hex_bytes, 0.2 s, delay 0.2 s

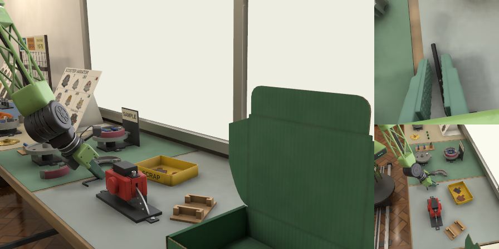R -259 391 1089, 44 79 43, 69 0 -72, 14. Base. Camera 395, 0 21 98, 100 2 0

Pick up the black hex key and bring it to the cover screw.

7FC801803800800800FFF800800800
